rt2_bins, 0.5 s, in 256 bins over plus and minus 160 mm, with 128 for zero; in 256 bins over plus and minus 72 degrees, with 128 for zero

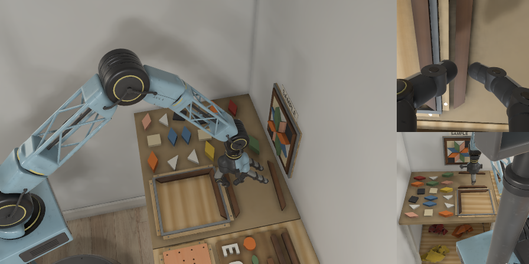R 769 -121 69, -1 0 -100, 94 -33 -1, 12, tips 0 -19 176, 30 124 157, 0 17 178, -30 124 157. Base. Camera 255 -829 1376, 31 58 -76, 86 -51 -4

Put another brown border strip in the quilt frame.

0 129 128 125 128 128 128 235 128 128 128 128 128 128 128 128 128 128 128 128 128 128 128
